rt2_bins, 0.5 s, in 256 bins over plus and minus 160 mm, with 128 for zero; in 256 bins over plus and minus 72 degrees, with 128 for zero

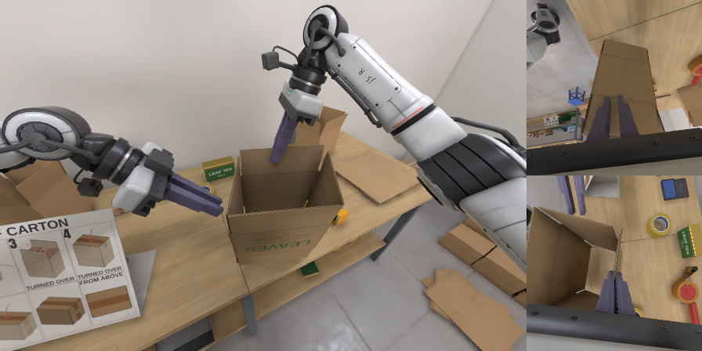R 540 0 341, -5 30 -95, 98 20 1, 3. L 405 125 297, 22 -63 -74, 95 33 0, 14. Base. Camera 153 4 589, 78 5 -63, 7 -100 0

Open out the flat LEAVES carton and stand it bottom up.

0 128 129 128 128 128 128 252 128 128 128 128 128 128 226 171 131 143
